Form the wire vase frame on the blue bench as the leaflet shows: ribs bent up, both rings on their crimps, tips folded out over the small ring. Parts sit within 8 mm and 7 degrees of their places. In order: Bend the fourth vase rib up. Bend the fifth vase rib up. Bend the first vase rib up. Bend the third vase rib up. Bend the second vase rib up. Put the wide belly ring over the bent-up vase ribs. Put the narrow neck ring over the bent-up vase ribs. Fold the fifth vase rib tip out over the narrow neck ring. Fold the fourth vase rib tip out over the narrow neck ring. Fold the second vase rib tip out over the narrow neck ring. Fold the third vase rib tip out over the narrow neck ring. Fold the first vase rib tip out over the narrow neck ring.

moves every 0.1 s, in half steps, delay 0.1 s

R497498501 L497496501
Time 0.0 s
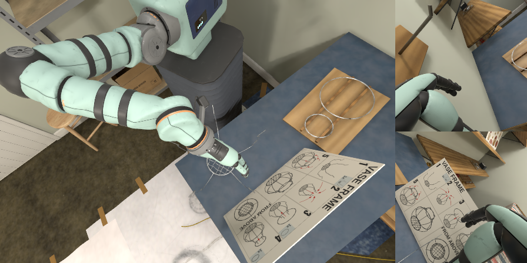C566 R492625278500600500582500443081t513490603i518589604m503590605e404559309 L617628439500600500418500557081t513510603i518411604m503411605e551566507

B499499496
B498495486
B497490472
B494485458
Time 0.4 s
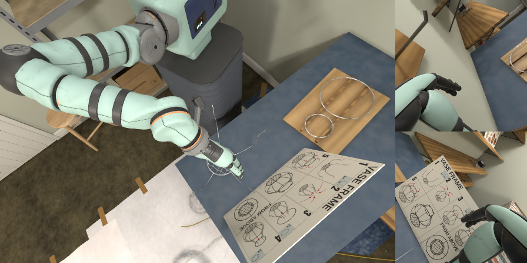C566 R487625277500600500581500441081t513490603i518589604m503590605e401559309 L617628435500600500420500559081t513510603i518411604m503411605e552566505

L491494495 B492481447
R490498497 B491478439
B490476432
B489475429
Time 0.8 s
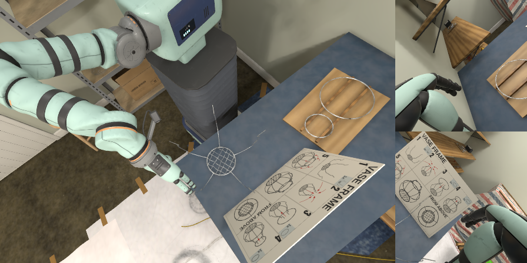C566 R454625269500600500569500428081t513490603i518589604m503590605e378559316 L609628403500600500431500572081t513510603i518411604m503411605e558566486

B489475428
B490476431
B491478437
B492481445
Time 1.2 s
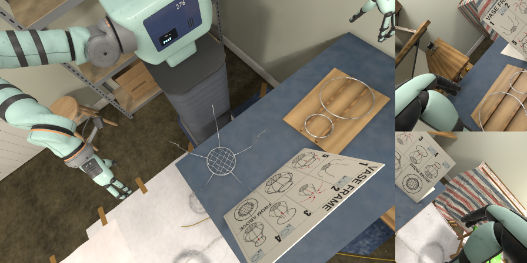C566 R413625269500600500552500415081t513490603i518589604m503590605e349559331 L593628366500600500448500585081t513510603i518411604m503411605e560566458

B494485456
B495488468
B497492482
hold
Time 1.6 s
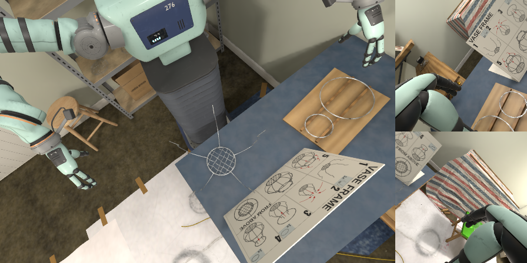C566 R391624276500600499542499409081t513490603i518589604m503590605e331560343 L581628350500600499459501591081t513510603i518411604m503411605e559565439

hold
hold
hold
hold
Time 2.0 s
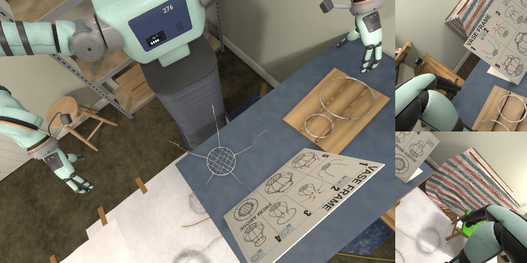C566 R389625274500600500541500409081t513490603i518589604m503590605e329561344 L580628347500600500459500591081t513510603i518411604m503411605e558564437

hold
hold
hold
hold
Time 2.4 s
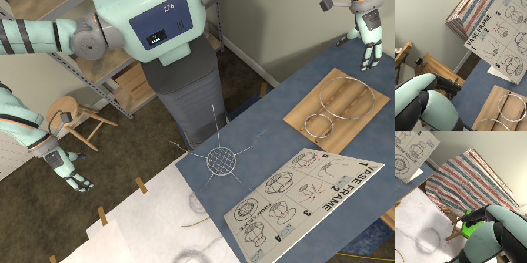C566 R389625274500600500541500409081t513490603i518589604m503590605e330561344 L580628348500600500459500591081t513510603i518411604m503411605e558564437

hold
L500500496t503499501i500498499
L498500495t526483502i501492496m500494499
Lt546457492i503478487m500485496
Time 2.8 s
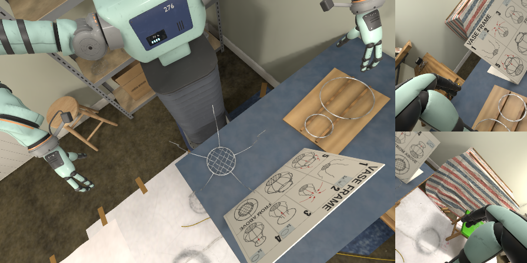C566 R390625274500600500541500409081t513490603i518589604m503590605e330561344 L580628348500600500459500591081t515509604i518411604m503410605e558564437

Lt545434475i504472481m500471488
Lt517425462i504476481m500472486
Lt490441466i502487488
Li501496495m500491492
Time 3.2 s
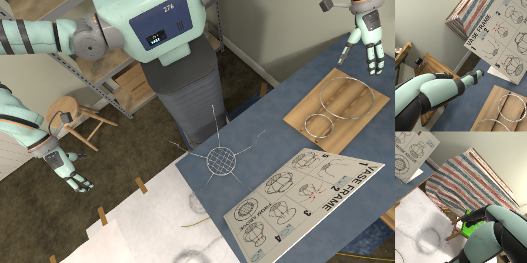C566 R390625274500600500541500409081t513490603i518589604m503590605e330561344 L580628348500600500459500591041t567435574i522384586m503379593e558564437

Li500497497m500494495
Lt492495498i500498497
Rt503501501i500502499 Lm500498498
Rt526517502i501508496m500506499 Lm500499499
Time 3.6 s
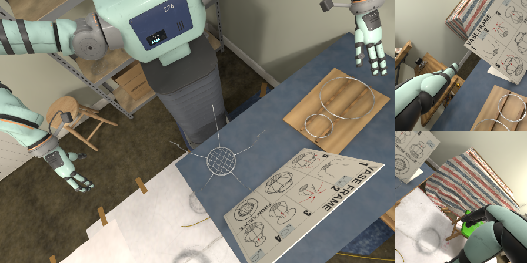C566 R390625274500600500541500409081t513490603i518589604m503590605e330561344 L580628348500600500459500591025t548413563i522380582m503371586e558564437

Rt547543492i503522487m500515496
Rt545566475i504528481m500529488
Rt516575462i504524481m500528486 Lm500499499
Rt489559466i502513488
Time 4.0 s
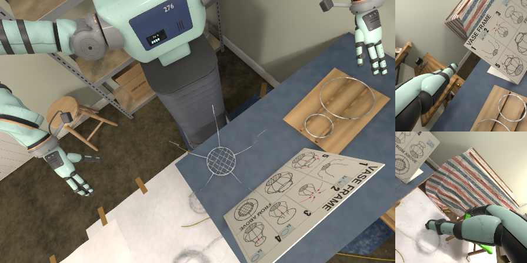C566 R390625274500600500541500409059t565540590i521611591m503613598e330561344 L580628348500600500459500591025t547413562i522379581m503370585e558564437

Ri501504495m500509492
Rt489510495m500505495
Rt497502500i499488508m500497502
Rt502498501i498468511m501476512
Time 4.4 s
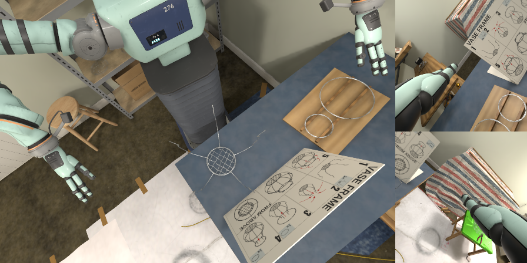C566 R390625274500600500541500409025t551584564i522618584m503626588e330561344 L580628348500600500459500591025t547412562i522379581m503370584e558564437

Rt503497502i498459506m501455510
Rt503497502i498464495m501454500
Rt502498501i499480493m500471494
hold
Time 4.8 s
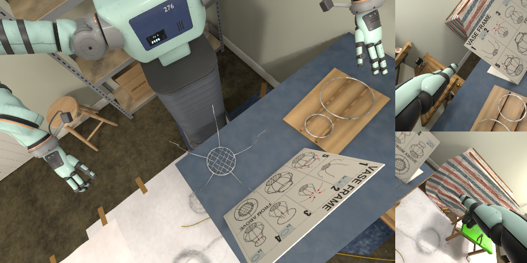C566 R390625274500600500541500409000t553582566i519572590m504578597e330561344 L580628348500600500459500591025t547412562i522379581m503370584e558564437

Rt501499501m500496498
hold
Le509522517
Le516536521
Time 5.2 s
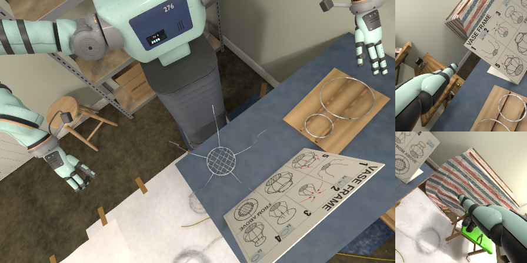C566 R390625274500600500541500409000t555580567i519568588m504571593e330561344 L580628348500600500459500591025t547412562i522379581m503370584e558564437

Le519546522
hold
Le511532522
hold
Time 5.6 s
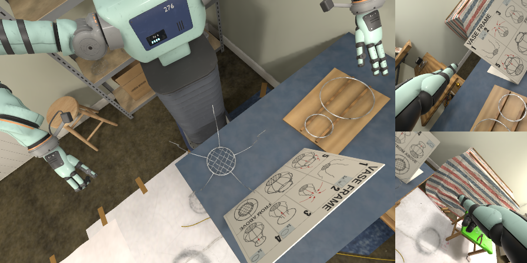C566 R390625274500600500541500409000t554580567i519568588m504571593e330561344 L580628348500600500459500591025t547412562i522379581m503370584e560569438

Le508526518
hold
hold
Le505514512
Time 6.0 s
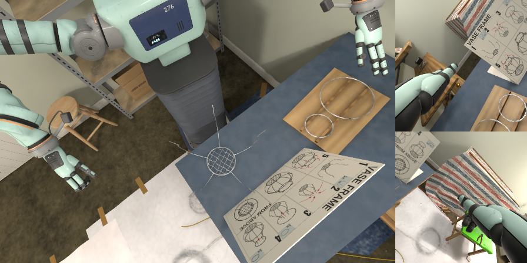C566 R390625274500600500541500409000t554580567i519568588m504571593e330561344 L580628348500600500459500591025t547412562i522379581m503370584e561572439

hold
hold
hold
hold
L500500500
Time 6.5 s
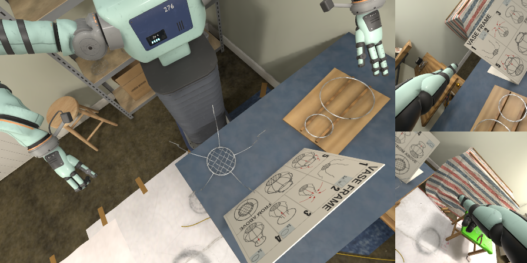C566 R390625274500600500541500409000t554580567i519568588m504571593e330561344 L580628348500600500459500591025t547412562i522379581m503370584e562573439

L509500512499500497500
L521502532498500495500
L529510551499500493500
L528524564498502495500e493550577
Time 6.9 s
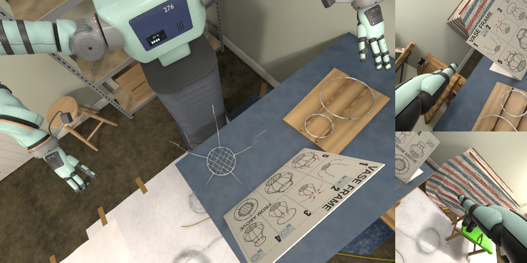C566 R390625274500600500541500409000t554580567i519568588m504571593e330561344 L584628353503600499459502591025t547412562i522379581m503370584e562575444

L520542566497506498500e492576583
L498564552492514502500e491604577
L467584525490522506500e491630561
Re506488506 L432594489488530509500e490650534
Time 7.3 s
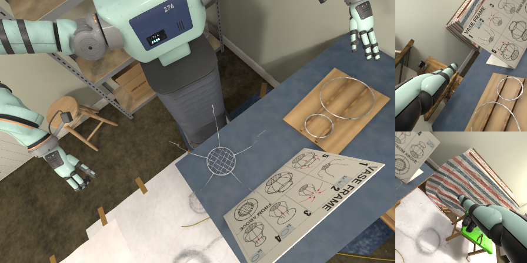C566 R390625274500600500541500409000t554580567i519568588m504571593e330561344 L586640367503600494466507594025t547412562i522379581m503370584e560590459

L398590449481538512500e487660502
L369574419477546512500e485660471
L350548404473550510500e481642448
R498502495 L346522403473550508500e479618435
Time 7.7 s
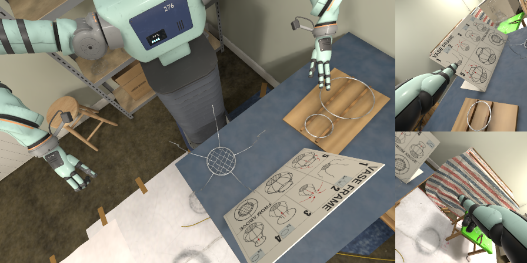C566 R390625274500600500541500409000t554580567i519568588m504571593e330560344 L561658354492598480495520598025t547413562i522379581m503370584e559622458

L357502416474546506500e479590435
L381492437477538503500e481562448
L419490461485524503500e485538469
L462492481492512502500
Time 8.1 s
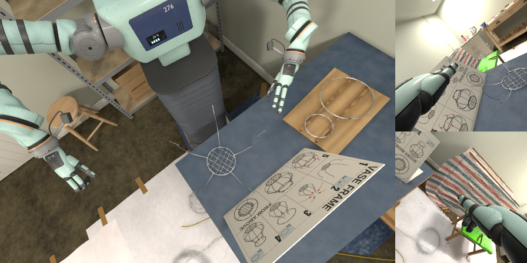C566 R389625274500600500541500409000t554580567i519568588m504571593e330560344 L532658337481593468525537590025t547413562i522379581m503370584e556643441

hold
hold
L499502497
hold
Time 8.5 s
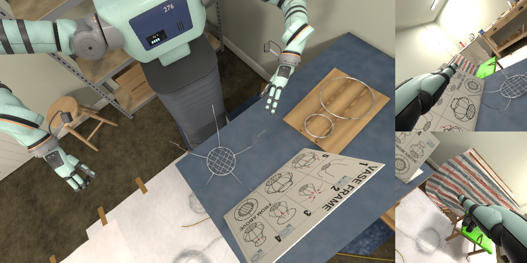C566 R390625274500600500541500409000t554580567i519568588m504571593e330560344 L529657336479592466528539588025t547413562i522379581m503370584e555645439

R500502496
R505510498505500496500
R517524507511502488500e489522491
R528538516520504481500e478546483
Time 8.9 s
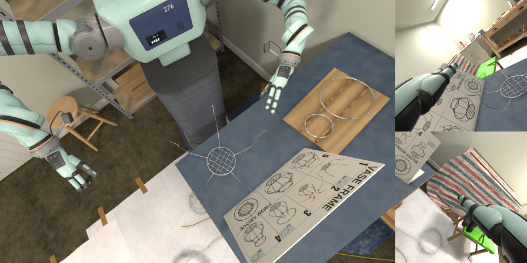C566 R391627275502600502541501409000t554580567i519568588m504571593e330561343 L529657336479592466528539588025t547413562i522379581m503370584e555645439

R537550523527506476500e475564475
R546556533533506470500e474584474
R551556540536508465500e473604478
R555550545541510461500e477622484
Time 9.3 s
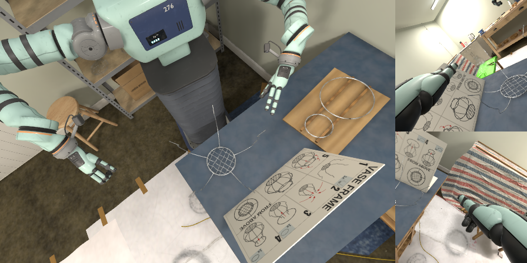C566 R400637283522595523538513409000t554580567i519568588m504571593e323578338 L529657336479592466528539588025t547413562i522379581m503370584e555645439

R551544547543514460500e482630495
R546536549545514461500e490638510
R538528547544514463500e498640524
R529520542541516464500e510632535
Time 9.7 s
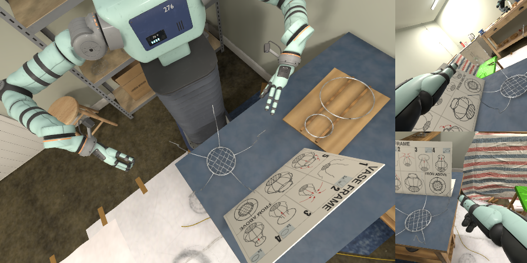C566 R412646295551572547536532412000t554580567i519568588m504571593e320608336 L529657336479592466528539588025t547413562i522379581m503370584e555645439

R521514535538516466500e518620542
R515510529532514472500e521600544
R511508522528510479500e521580540
R505506512521508484500e521558532
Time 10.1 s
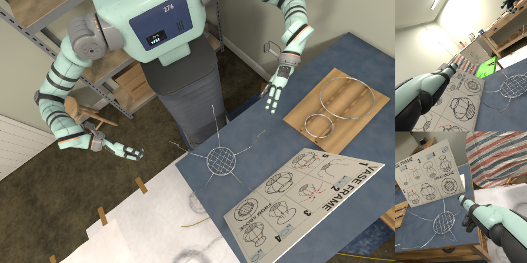C566 R417647304571543556535547419000t554580567i519568588m504571593e323635345 L529657336479592466528539588025t547413562i522379581m503370584e555645439

R502504505513506489500e514536524
R501502503507502495500
hold
R498502496500500500500
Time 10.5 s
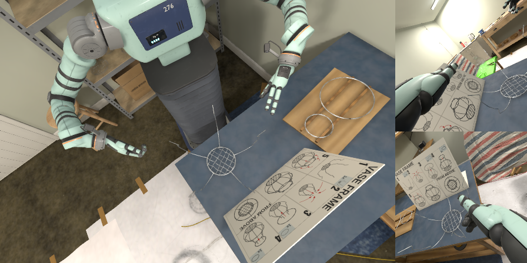C566 R418647306575533557536552422000t554580567i519568588m504571593e327644349 L529657336479592466528539588025t547413562i522379581m503370584e555645439

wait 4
R497502494
hold
R498500495
hold
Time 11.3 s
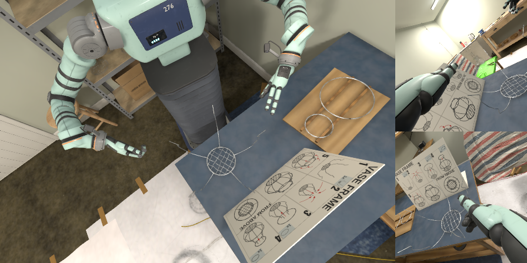C566 R418648305575533557536551422000t554580567i519568588m504571593e327644349 L529657336479592466528539588025t547413562i522379581m503370584e555645439

hold
R505506503 L472530489
R512512511 L445560480
R515516513 L432568478
R515514513 L432568478e444560494
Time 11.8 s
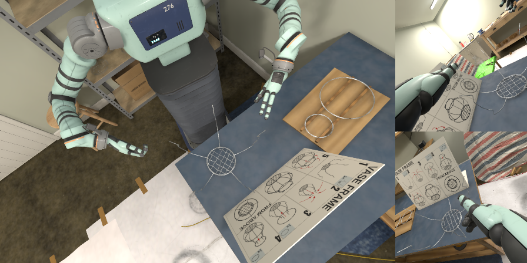C566 R419649307575534557536551422000t554580567i519568588m504571593e327645350 L524664335479592466528539588025t547413562i522379581m503370584e551651437

R513514514 L437570478e438558495
R513514514 L439570477
R515514513 L447566472
R515514513501502498500 L456564468
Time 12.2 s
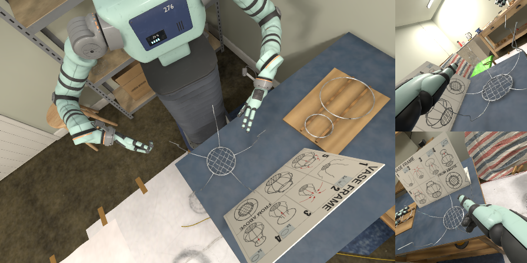C566 R423652311575533557536551422000t554580567i519568588m504571593e328647352 L509680330479592466528539588025t547413562i522379581m503370584e538664433

R515514513e510518515 L464564466
R514514512e511518513 L468562463
R514514512e509514512 L469562462
R514514515 L470564464
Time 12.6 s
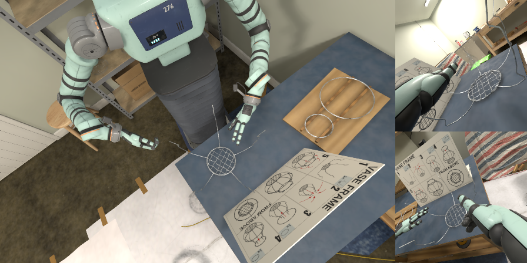C566 R426655314576533556535551422000t554580567i519568588m504571593e330651354 L501694323479592466528539588025t547413562i522379581m503370584e529670427

R513516514 L470564464
R512514511 L471558465
R508508507 L482534478
L493510492
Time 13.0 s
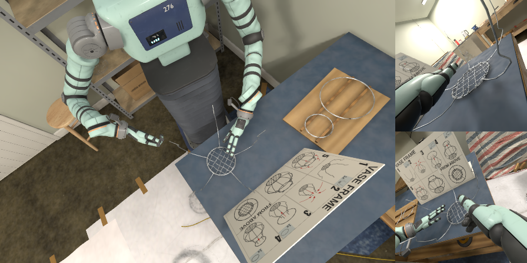C566 R430658318576533556535551422000t554580567i519568588m504571593e332654356 L494708315479592466528539588025t547413562i522379581m503370584e522673420

R499500497 L499502497
hold
L498504496
L490520485
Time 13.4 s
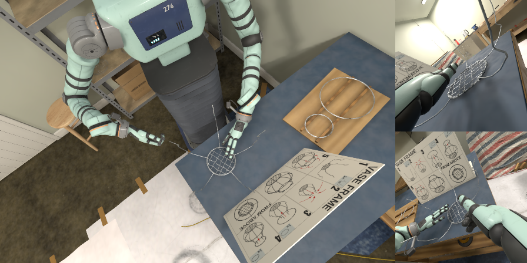C566 R430658319576533556535551422000t554580567i519568588m504571593e332654356 L494709314479592466528539588025t547413562i522379581m503370584e521673419

L482534476
L480538475
L484534479
L487528486
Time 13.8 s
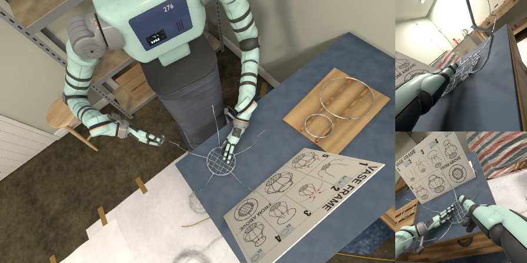C566 R430658319576533556535551422000t554580567i519568588m504571593e332654356 L490716310479592466528539588025t547413562i522379581m503370584e519673415

L493522492e492502498
L498516496
Lm500503503
Lm500504504
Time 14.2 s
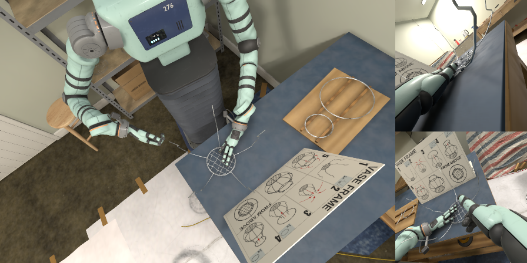C566 R430658319576533556535551422000t554580567i519568588m504571593e332654356 L489719309479591465527540587027t547412562i522378579m503367580e517674412

Li501502503m500504505
R498504495 Lt500501501m500506507
R495520497 L499506497i501504505m500507508
R492536498 L498506496m500507508
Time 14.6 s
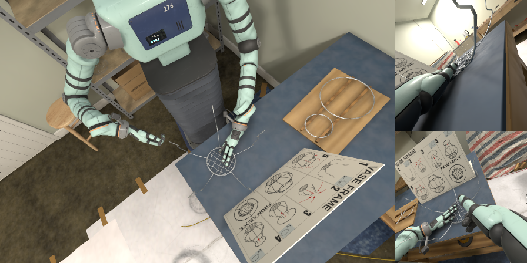C566 R430659319576533556536551422000t554580567i519568588m504571593e333654356 L489719309478591464527541587027t546412562i523377578m504368581e518674412

R495544497 Lt500501501i500505505m500507508
R499544497e515522527 L498508499t499500501i500505505m500507508
R511532493 Lt500500501
R525512489 Li500504505m499506507
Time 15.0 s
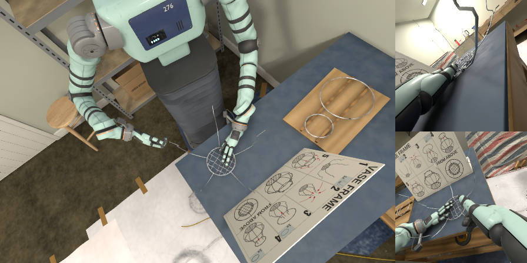C566 R430668319576532556536551422000t554580567i519568588m504571593e334657361 L489719309478591464527541587026t546413563i523379580m504369583e517674412

R538486485 Lt501500500i500504505
R549466482
R563460478 Lt501500500i500505506m500507508
R573460477e555510432
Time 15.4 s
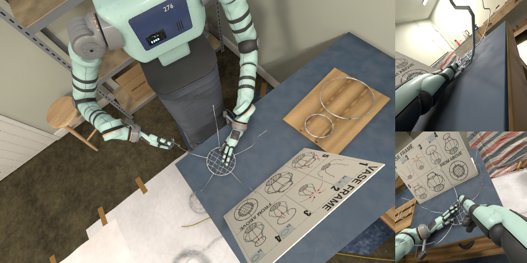C566 R439664316576533556536551422000t554580567i519567588m504571593e340660354 L489719309478591464527541587027t547413563i522378580m503369583e517674412

R579466474e568512433 Lm500508509
R582474473e572510437 Lt498499500i500506506
R578482475e573508447 Lm500509510
R571490476i501501500e568508461 Lt499500500i501505505
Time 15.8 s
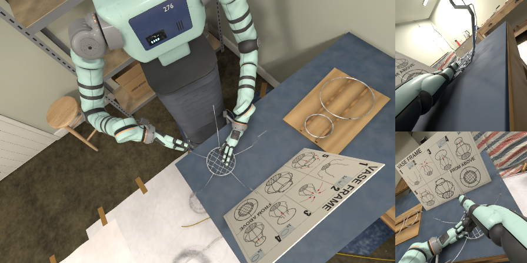C566 R457657312576533556536552422000t554580567i519567588m504571593e353661338 L489719309478590463527542587026t547413563i522379581m504370584e517674412

R552498481e553506475 Li501505505
R533500486e535504487
Lt501501500
R498502495 Lt500500501i501502502
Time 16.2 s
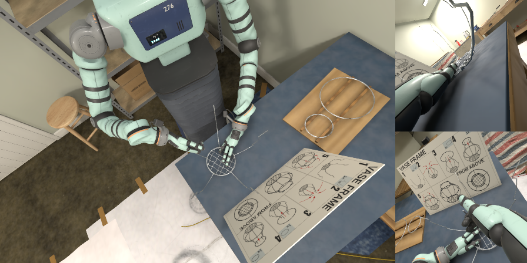C566 R468656309576533556536552422000t554580567i519567588m504571593e365662332 L489718309478590463527542587024t546412562i522382584m504369584e517674413

R488496498 Lt502501500i501501502
R481490496i500501501 Li501501501m499510510
R479488477506508494500 Lt501501500
R478486453511514488500 Li501500500m499511511
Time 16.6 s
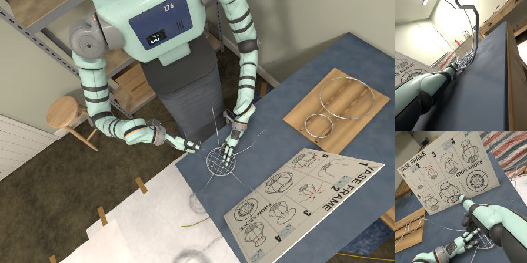C566 R465654308577532555535552422000t554580567i519568588m504571593e363661332 L489719309478591464527541587025t547413562i522382584m504369584e517674413

R483488433512516486500 Lt500500501m499512512
R487488417515518486500i500500499e512502495 Lt499499500i502499499m499513512
R489490406515520486500e520502489 Lt499499500i502499499m499513513
R492492401512520486500e522498485 Lm499513513
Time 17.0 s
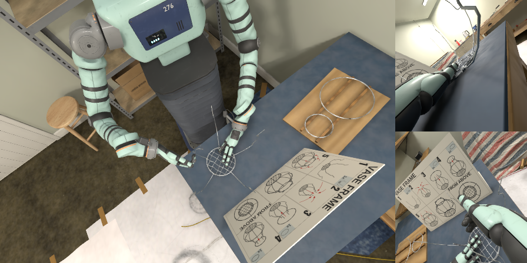C566 R462651293586518547531556423000t554580567i519568588m504571593e362661332 L489719309479591464527541587024t547413562i522382585m504370584e517674412

R493496399512518486500e526496483 Li502498498m499514513
R493502402512520486500 Lt501500500
R496512410512520486500 Lm499515514
R496520422512520486500 Li502498497
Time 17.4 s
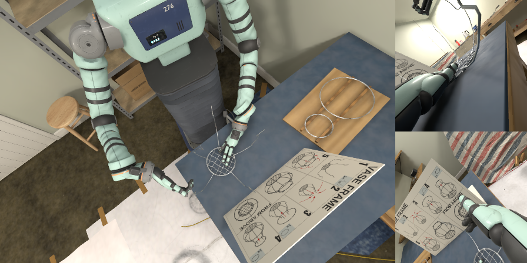C566 R461650272593504536526561425000t554580567i520568588m504571593e368660327 L489719309479591464527541587024t547413562i522382585m504370584e517674413

R497530436512520486500
R499538453513520485500 Lt499500500i502496496m498515514
R500542472514520487500 Li502495495m498516515
R503542490514520487500
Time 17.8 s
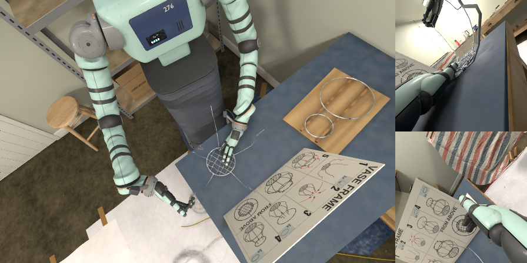C566 R460656260597490522523565428000t554580567i519568588m504571593e374661327 L489719309479591464527541587024t547413562i522382584m504370584e517674413

R509532508512520486500 Li502496496
R516516521512518486500e520534550 Li502497496m498517515
R523492532509512492500 Li501498497
R529472542 Li500500499
